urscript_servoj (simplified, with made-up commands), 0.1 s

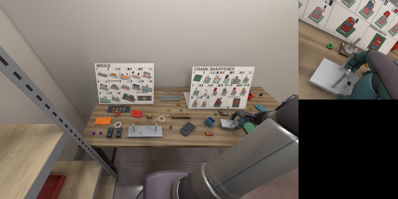R joints 62 28 4 101 48 36 -80, 407 -371 827, 1 7 -100, 97 -23 0, 52, tips 15 13 124, 24 80 125, 6 80 125, -10 40 63, -21 39 57. Torso joints 529. Base. Head 0 45. Camera 23 152 1417, 71 0 -71, 0 -100 0
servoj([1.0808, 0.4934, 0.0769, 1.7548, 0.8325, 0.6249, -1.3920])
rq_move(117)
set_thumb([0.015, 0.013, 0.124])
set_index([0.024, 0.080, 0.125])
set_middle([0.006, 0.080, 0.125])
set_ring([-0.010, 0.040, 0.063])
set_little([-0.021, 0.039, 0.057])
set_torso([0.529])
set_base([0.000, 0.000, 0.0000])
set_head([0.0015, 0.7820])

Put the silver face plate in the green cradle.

servoj([1.0648, 0.4556, 0.0555, 1.7371, 0.7947, 0.6699, -1.3340])
rq_move(157)
set_thumb([0.018, 0.048, 0.115])
set_index([0.022, 0.061, 0.122])
set_middle([0.005, 0.061, 0.120])
set_ring([-0.010, 0.040, 0.061])
set_little([-0.020, 0.039, 0.055])
set_base([0.000, 0.000, 0.0001])
